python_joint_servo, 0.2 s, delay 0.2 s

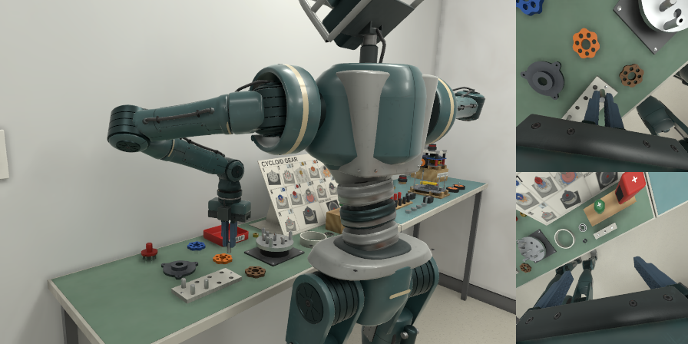R joints 100 80 -89 127 -82 98 -134, 337 -329 325, -1 0 -100, 1 -100 0, 110. L joints 78 55 -115 128 61 -68 31, 301 207 98, 0 0 -100, -75 -66 0, 10. Torso joints 500. Base. Camera -599 629 503, 85 -48 -20, -49 -87 2
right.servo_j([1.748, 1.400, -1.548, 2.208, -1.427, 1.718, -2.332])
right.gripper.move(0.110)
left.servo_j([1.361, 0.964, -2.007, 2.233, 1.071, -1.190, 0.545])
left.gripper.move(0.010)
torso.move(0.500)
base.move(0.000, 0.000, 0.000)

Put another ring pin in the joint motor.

right.servo_j([1.746, 1.401, -1.548, 2.209, -1.428, 1.716, -2.332])
left.servo_j([1.382, 0.626, -1.888, 2.138, 1.201, -1.307, 0.728])
left.gripper.move(0.000)
